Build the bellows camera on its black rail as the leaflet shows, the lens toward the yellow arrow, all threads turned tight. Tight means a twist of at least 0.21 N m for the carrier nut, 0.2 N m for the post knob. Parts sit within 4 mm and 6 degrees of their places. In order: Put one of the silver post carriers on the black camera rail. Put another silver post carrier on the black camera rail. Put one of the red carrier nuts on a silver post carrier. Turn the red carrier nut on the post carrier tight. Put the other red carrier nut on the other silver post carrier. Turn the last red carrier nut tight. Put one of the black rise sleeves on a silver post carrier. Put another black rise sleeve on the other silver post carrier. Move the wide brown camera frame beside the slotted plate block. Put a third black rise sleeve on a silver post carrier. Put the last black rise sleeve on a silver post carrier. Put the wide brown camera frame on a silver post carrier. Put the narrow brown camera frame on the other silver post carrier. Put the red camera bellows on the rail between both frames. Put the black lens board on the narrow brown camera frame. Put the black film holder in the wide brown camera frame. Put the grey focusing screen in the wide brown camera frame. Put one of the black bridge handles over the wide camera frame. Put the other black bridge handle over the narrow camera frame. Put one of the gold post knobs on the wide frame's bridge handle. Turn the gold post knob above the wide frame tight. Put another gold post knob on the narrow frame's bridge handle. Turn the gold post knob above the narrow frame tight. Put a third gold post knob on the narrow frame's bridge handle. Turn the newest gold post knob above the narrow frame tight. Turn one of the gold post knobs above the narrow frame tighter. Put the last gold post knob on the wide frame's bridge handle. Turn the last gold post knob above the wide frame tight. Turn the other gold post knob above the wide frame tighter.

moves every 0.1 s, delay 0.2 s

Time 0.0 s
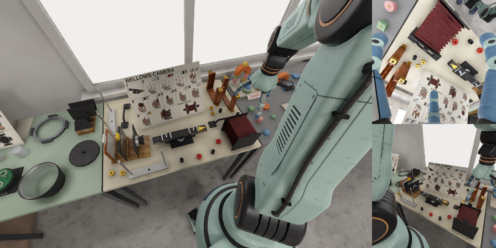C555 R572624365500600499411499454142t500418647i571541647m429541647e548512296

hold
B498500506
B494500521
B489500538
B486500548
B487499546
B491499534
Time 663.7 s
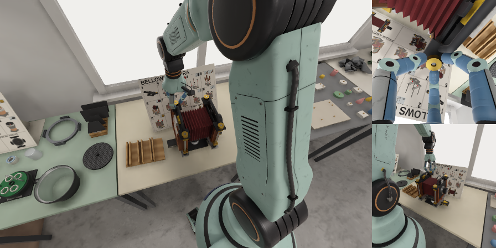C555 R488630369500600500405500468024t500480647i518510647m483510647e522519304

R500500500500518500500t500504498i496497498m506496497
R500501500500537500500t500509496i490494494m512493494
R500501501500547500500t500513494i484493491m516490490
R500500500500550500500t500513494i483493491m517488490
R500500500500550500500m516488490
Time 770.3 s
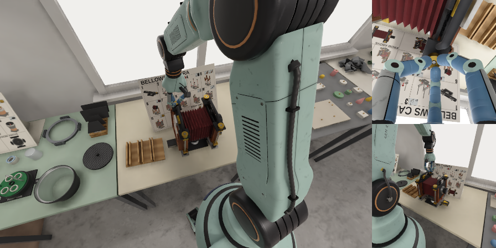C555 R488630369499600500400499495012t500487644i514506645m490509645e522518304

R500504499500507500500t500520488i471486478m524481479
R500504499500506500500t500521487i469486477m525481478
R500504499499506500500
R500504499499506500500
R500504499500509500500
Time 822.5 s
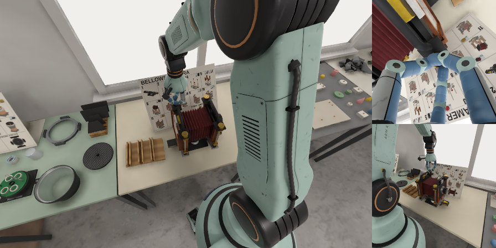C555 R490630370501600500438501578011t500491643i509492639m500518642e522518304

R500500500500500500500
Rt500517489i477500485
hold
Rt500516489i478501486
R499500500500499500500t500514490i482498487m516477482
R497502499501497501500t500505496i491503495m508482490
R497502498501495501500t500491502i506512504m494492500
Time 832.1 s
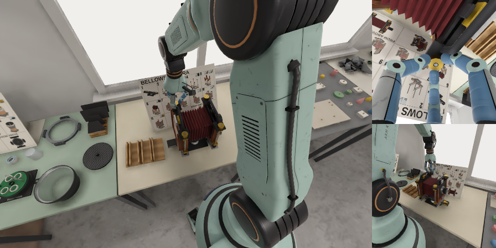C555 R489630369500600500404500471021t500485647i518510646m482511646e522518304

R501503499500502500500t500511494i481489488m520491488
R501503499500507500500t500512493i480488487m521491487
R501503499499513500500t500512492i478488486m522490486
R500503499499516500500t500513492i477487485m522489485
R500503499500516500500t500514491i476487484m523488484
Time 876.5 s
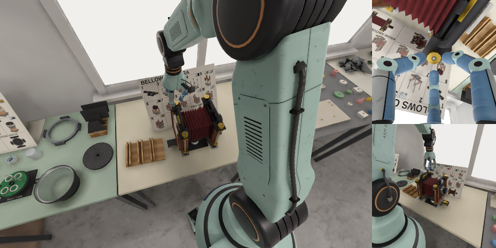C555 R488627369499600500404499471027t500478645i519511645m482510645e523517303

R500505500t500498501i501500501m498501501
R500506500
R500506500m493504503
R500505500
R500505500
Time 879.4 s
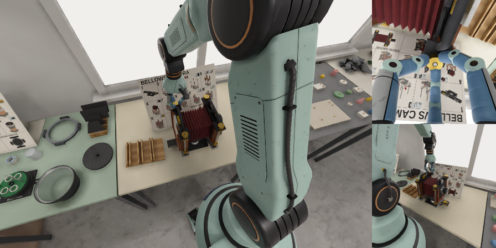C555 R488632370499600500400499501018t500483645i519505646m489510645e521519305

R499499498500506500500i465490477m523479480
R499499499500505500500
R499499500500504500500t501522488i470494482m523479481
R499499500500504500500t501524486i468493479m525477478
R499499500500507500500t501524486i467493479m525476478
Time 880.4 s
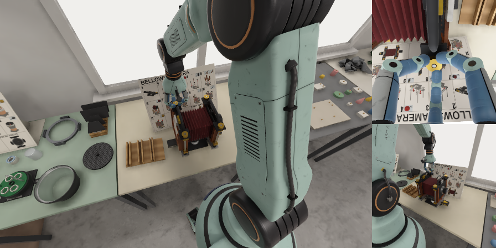C555 R488632369499600500406499533018t500484645i516502645m488513645e522519305

R499499501499506500500t501524486i465499479m521470477
R500499501500506500500t501524486i465500479m521469477
R500500500500499500500
Rt501524486i465502479m520467477
Rt501524486i465503479
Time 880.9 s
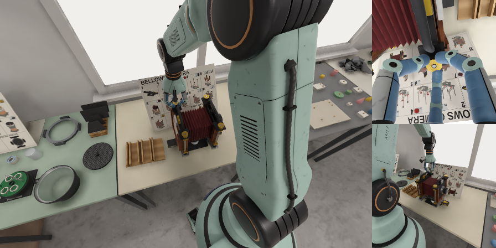C555 R488632369500600500410500544017t500484645i516502644m489514645e521519305

Rt501524486m520466476
Rt501523486i465504479
R500500501500499500500t501515493i477502489m514477487
R500499502500496500500t500503499i496500499m503496499
R500498502500495500500t500498500i501501500m499501500
R499498502500494500500t500497500i503502500m497502500
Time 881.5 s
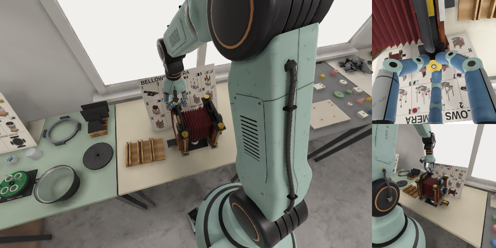C555 R488632369500600500408500539018t500484645i515502644m487513646e521519305

R499498501500494500500t500497499
R500499500500494500500
R500499500500494500500
hold
hold
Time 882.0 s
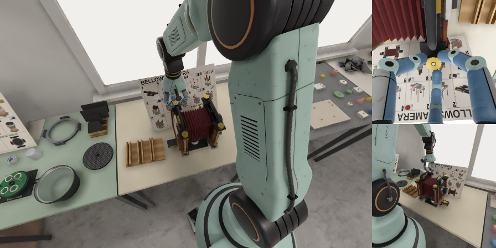C555 R488631369500600500404500528026t500479645i520504645m485515646e521519305

R501491500
R501482499500499500500
R502477493500493500500t500499500i500503500m498499500
R503477486500485500500t500499501i500505501m497498500
R505480478500476500500t500498501i501505501m497497500
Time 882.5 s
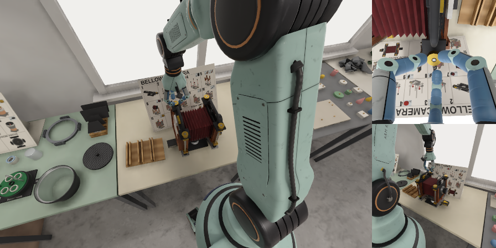C555 R488627369500600500403500525026t500479645i520504645m484515646e523518303

R507486472500469500500i501504501m497498500
R508492468500464499500m498499501
R509496466500461499500
R509498465500461499500i500501501
R509500465499461500500
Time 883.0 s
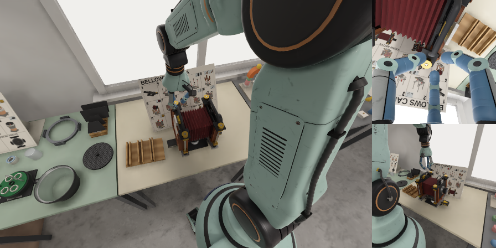C555 R491617357500600501403500477030t500477646i520510646m480512646e528511290

R508502465499461500500
R508503467500462499500
R507505470500466499500
R506508475499471500500
R505511483499480500500
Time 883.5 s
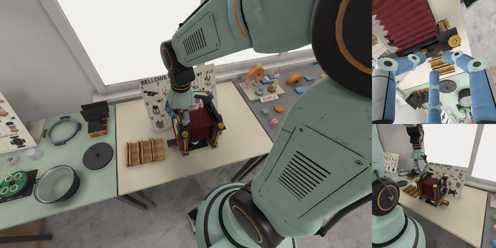C555 R495618338500600501444500417031t500477646i520511647m480512647e536507276

R503514490500488500500
R501514495500493500500
R501513497500496500500
R500508498
hold
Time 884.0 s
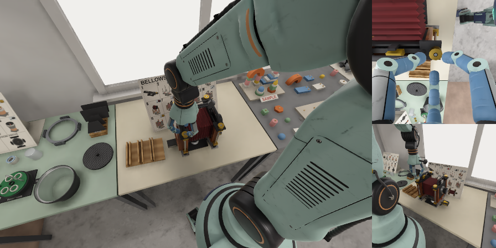C555 R498624329500600500475500403031t500477646i520511647m480512647e538506273

hold
hold
R501501501
R501502501
R501503500
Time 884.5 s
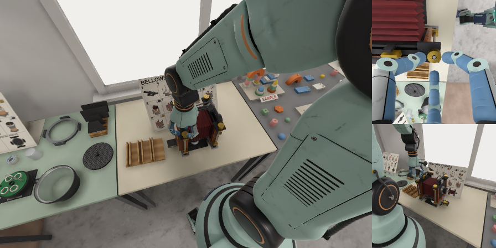C555 R498626329499600500476500403031t500477646i520511647m480512647e537507274

R501503500
R501504500
R500505500
R500505500
R500505500
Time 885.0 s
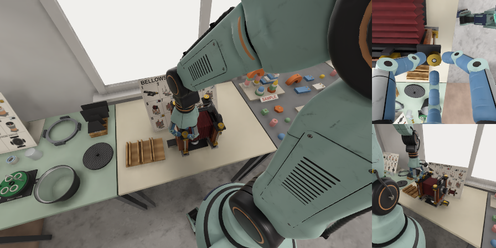C555 R498628329499600500476500403031t500477646i520511647m480512647e536507275

R500505500
R500505500
R500504500
hold
hold
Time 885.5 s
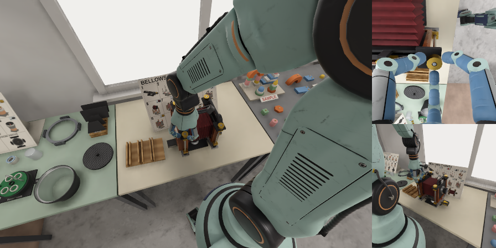C555 R498631329499600500476500403031t500477646i520511647m480512647e535507277

hold
Rt500504501i495497500m505497500
hold
Rt500505500i495497499m505497499
Rt500506500i499500500m505497500
Rt500502499i497498499m502498499
Rt500511495i485491492m513492493
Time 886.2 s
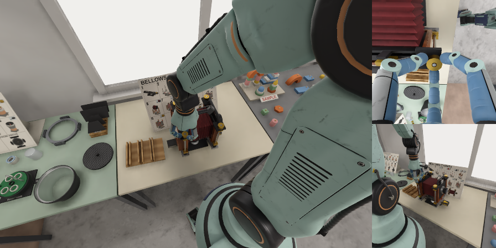C555 R498631329499600500476500403022t500481647i517510647m484510647e535507277

R500501499t500518490i475486484m522486485
Rt500519490i475486484m523486485
Rm523487485
Rt500521488i474486482m526486482
R499500500500503500500t500520489i475487484m524487484
R499500500500510500500t500522488i472485481m527485481
R499499500500515500500t500524486i470484478m529483478
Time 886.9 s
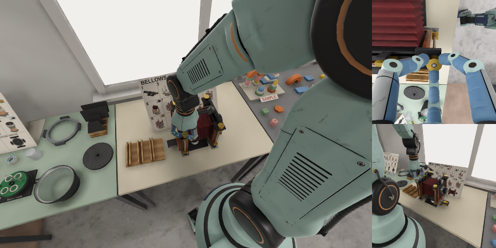C555 R498631329500600500475500403019t500483646i515508646m485509646e535507277

R499499500500516500500t500525485i468484476m530482476
R500500500500515500500m529481477
R500499500500516500500i466487476m528480477
R500499500500516500500t500522487i468490479m525480480
R499499500500516500500t500518490i472494484m520481484
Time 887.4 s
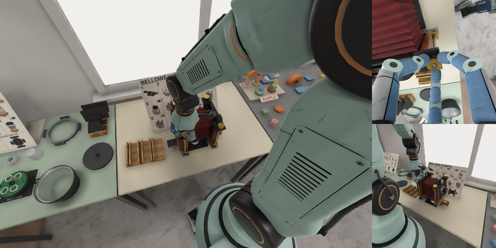C555 R498631329500600500448500415018t500484646i517504646m488512646e535507277

R499499499499516500500t500520489i468493481m522478482
R499499499499516501500t500522487i465493478m524476479
R499499500500514501500t500524486i463493476m525474477
R499499500500509500500
R499499500500506500500i463494476
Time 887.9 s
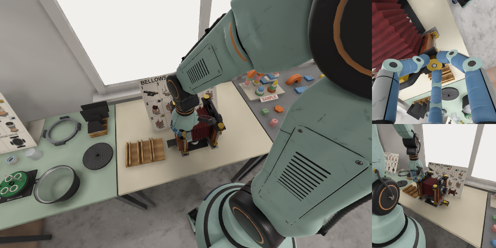C555 R498631329499600500426500433018t500484645i517503646m489513646e535507277

R499499500500506500500m524473476
R499499500500506500500i462495476m524472476
R499499500500506500500
R499499500500506500500t501523486i462496476m523471476
R499499500500506500500
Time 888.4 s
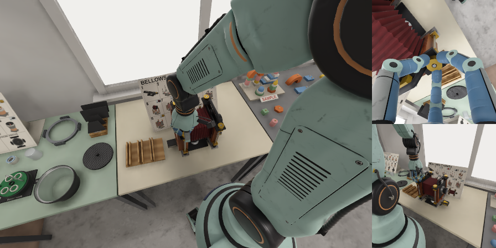C555 R498631329500600500420500440018t500484645i517503646m488513646e535507277

R499499500500506500500t501523486i462498476
R500500500500500500500
R500500500500497500500t501523486i461499476m523470476
hold
hold
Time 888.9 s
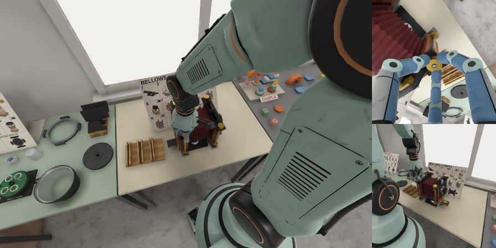C555 R499631329500600500417500444018t500484645i516505646m487512646e535507277

hold
R499499500500498500500t501520489i466494479m525475478
R499499500500494500500t500509496i486496494m510488494
R499499500500493500500t500499500i501500500m500501500
R499499500500494500500t500497500i502502500m498501500
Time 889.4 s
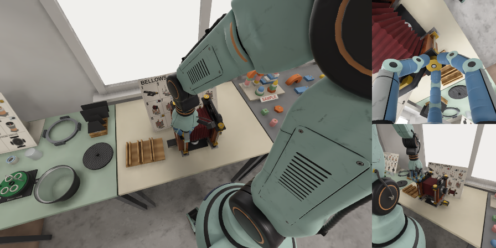C555 R499631328500600500420500441018t500484645i516505646m487512646e535507277

R499499500500494500500t500496500i503503500m496502500
R500499500500494500500
hold
R500500500500499500500i502502500
Rt500499500i501503500m498499500
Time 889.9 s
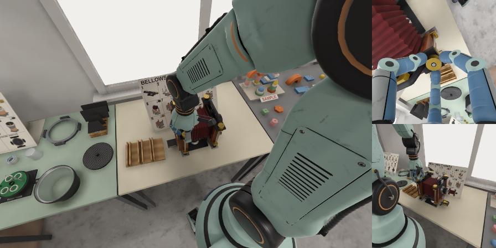C555 R498631329500600500427500432027t500479646i520507646m483514646e535507277

Rt500498500i501503500
R500498500t500493500i504505500m494501500
R500490500t500482500i515510500m484507500
R501479500t500472500i524515500m475513500
R502469497
R505462493t500487500m487507500
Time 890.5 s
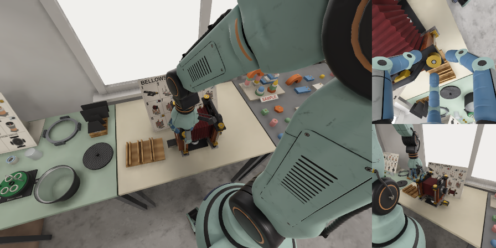C555 R498627328500600500427500431052t500465646i529516647m471517647e536507275

R511461485i505503500
R516463477
R517468475
R515474477
R511482483
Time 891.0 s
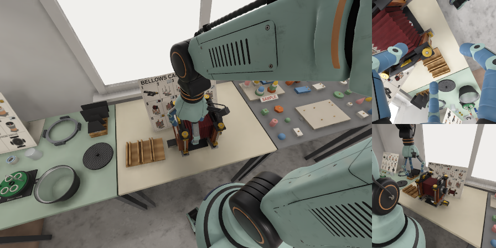C555 R504607321499600501427500431090t500447646i545526647m454526647e548506258

R508488489
R504494495
R501499498
hold
hold
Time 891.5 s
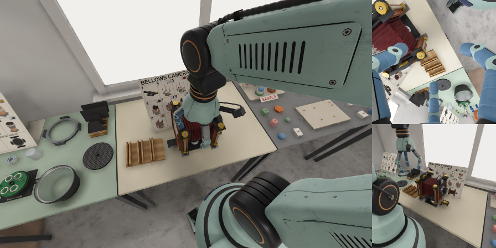C555 R508600314500600500427500431090t500447646i546526647m454526647e556508247

hold
hold
hold
hold
hold
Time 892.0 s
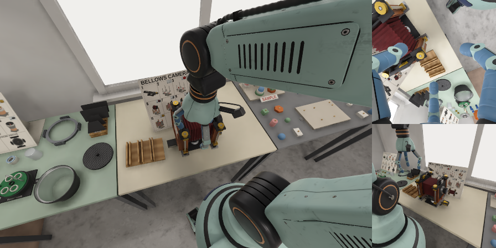C555 R508600314500600500427500431090t500447646i546526647m454526647e556508247

hold
hold
hold
hold
hold
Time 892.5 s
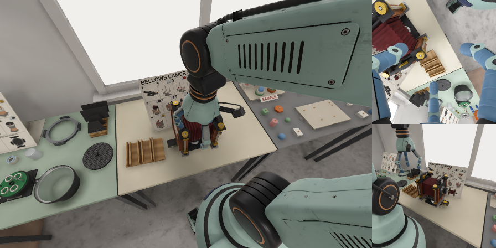C555 R508600314500600500427500431090t500447646i546526647m454526647e556508247

done
